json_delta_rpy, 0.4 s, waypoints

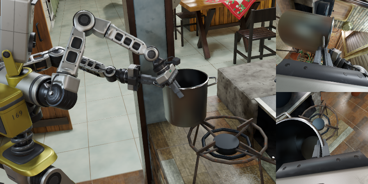R 399 -536 389, 11 -55 -83, -98 -21 1, 4. L 436 -387 403, 30 -95 -12, 6 -11 99, 8. Camera -573 -1070 1016, 69 54 -48, 57 -82 -10

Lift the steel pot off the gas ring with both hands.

{"right": {"position": {"x": 28.7, "y": 9.8, "z": 51.9}, "rotation": {"roll": -0.6, "pitch": -0.8, "yaw": 2.7}, "grip": 0.00}, "left": {"position": {"x": 21.8, "y": 10.3, "z": 45.3}, "rotation": {"roll": 0.6, "pitch": -1.3, "yaw": 1.7}, "grip": 0.00}}
